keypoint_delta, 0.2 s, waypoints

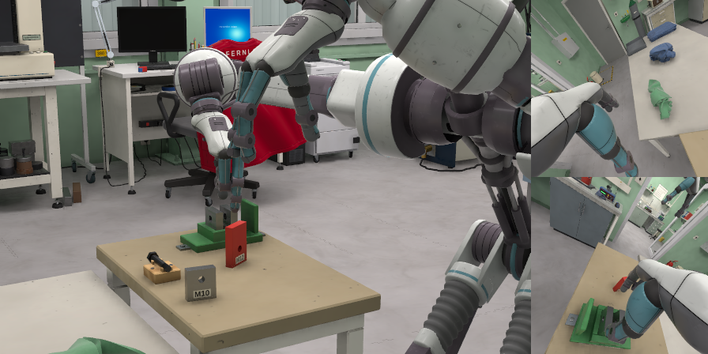R -74 423 1569, 2 100 -1, 28 -2 -96, 52, tips 22 9 154, 21 109 155, 8 54 92. L 15 204 1059, 0 100 0, 67 0 74, 119, tips 22 14 152, 30 -130 154, 6 -130 154. Camera 524, 0 24 97, 100 0 0

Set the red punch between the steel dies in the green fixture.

R505494477508501507487501493t500500500i500500500m500500500 L500500500
